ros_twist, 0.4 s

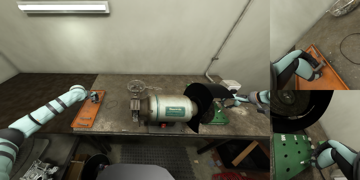R 456 -540 105, 3 -2 -100, 86 52 2, 9, tips 13 28 104, 18 49 105, 4 52 105. L 542 314 16, -3 -6 -100, -100 -1 3, 18, tips 13 -24 104, 18 -55 105, 4 -55 105. Base. Head 2 40. Camera 102 3 551, 73 2 -68, 3 -100 0

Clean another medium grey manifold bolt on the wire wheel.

right_twist: {linear: {x: 0.000, y: 0.000, z: 0.000}, angular: {x: 0.00, y: 0.00, z: 0.00}}
right_gripper: {position: 0.000}
right_thumb: {thumb_x: 0.000, thumb_y: 0.000, thumb_z: 0.000}
right_index: {index_x: 0.000, index_y: 0.000, index_z: 0.000}
right_middle: {middle_x: 0.000, middle_y: 0.000, middle_z: 0.000}
left_twist: {linear: {x: 0.000, y: 0.000, z: 0.000}, angular: {x: 0.00, y: 0.00, z: 0.00}}
left_gripper: {position: 0.016}
left_thumb: {thumb_x: 0.000, thumb_y: -0.007, thumb_z: 0.000}
left_index: {index_x: 0.000, index_y: 0.007, index_z: 0.000}
left_middle: {middle_x: 0.000, middle_y: 0.008, middle_z: 0.001}
cmd_vel: {linear: {x: 0.000, y: 0.000}, angular: {z: 0.000}}
head: {pan: 0.00, tilt: 0.00}
